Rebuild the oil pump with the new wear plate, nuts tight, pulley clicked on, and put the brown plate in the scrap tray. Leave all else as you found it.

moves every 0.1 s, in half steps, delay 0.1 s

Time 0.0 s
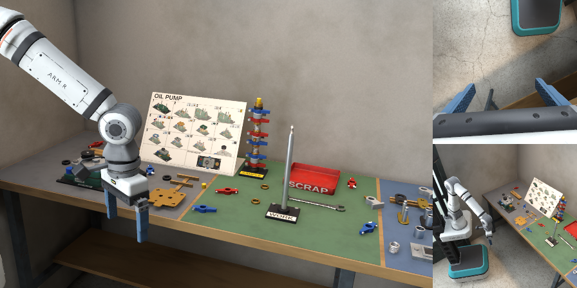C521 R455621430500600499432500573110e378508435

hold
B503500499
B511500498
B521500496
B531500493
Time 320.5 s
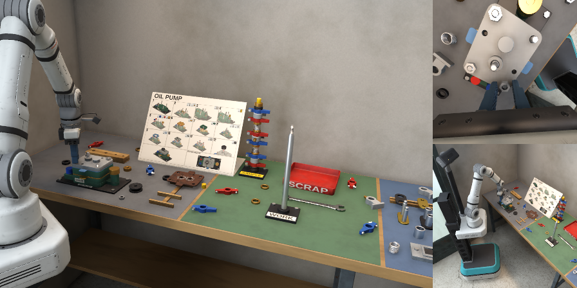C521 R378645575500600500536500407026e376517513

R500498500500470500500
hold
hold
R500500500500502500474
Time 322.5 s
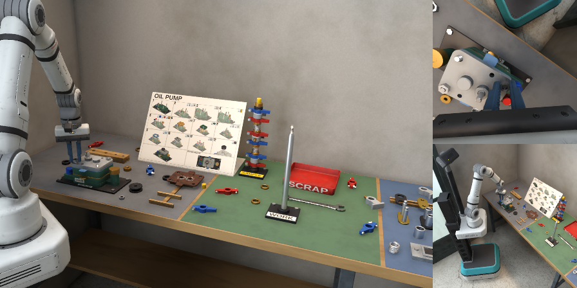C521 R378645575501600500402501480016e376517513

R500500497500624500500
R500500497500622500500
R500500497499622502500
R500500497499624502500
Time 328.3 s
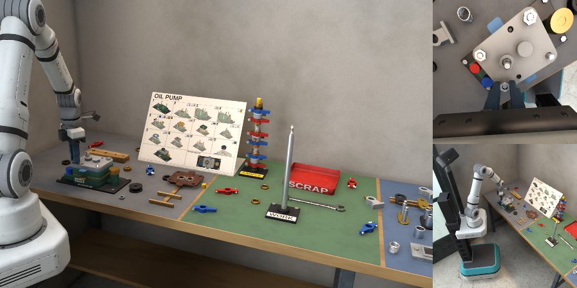C521 R378646575500600500562500422016e376517513

R501500498500618500500
R501500498500622500500
R501500498500624500500
R501500498500624500500
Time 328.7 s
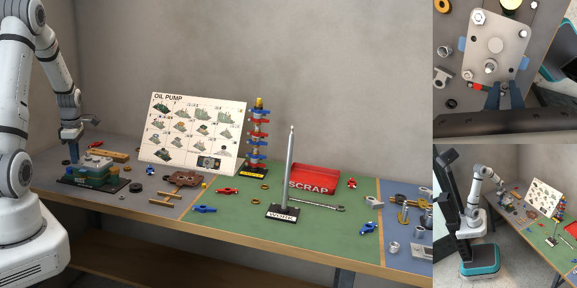C521 R378646575500600500494500400016e376517513

R501500498500624500500
R501500498500622500500
R501500498500622500500
R501500498500624500500
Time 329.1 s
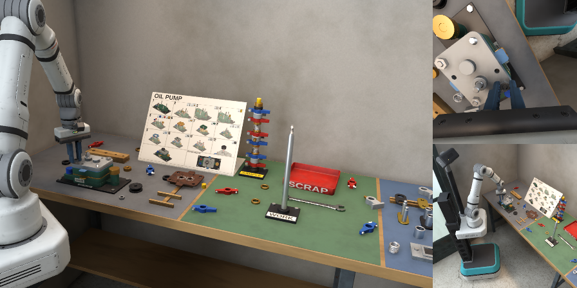C521 R378646575500600500420500441016e376517513

R501500498500624500500
R501500498500624500500
R501500498500624500500
R500500497500624500500
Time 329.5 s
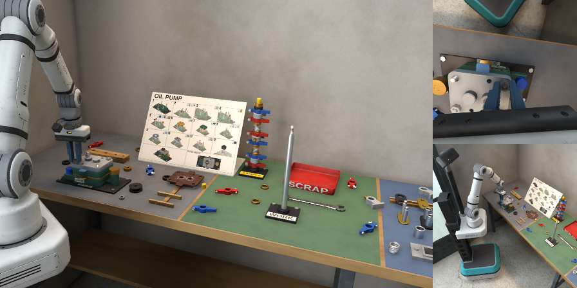C521 R378646575501600500403501523016e376517513

R500500497500624500500
R500500497500622500500
R500500497500622500500
R500500497500624500500
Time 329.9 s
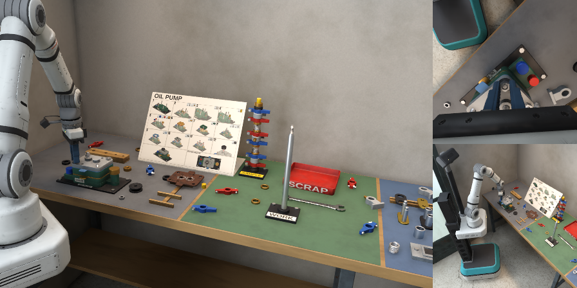C521 R378646575501600500456500590016e376517513

R500500497500624500500
R500500497500624500500
R501500498502622501500
R501500498502622501500
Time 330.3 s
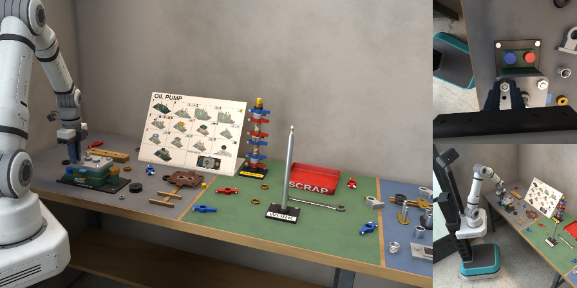C521 R378646575501600500540500592016e376517513

R501500498500624500500
R501500498499616502500
R501500498499576502500
hold
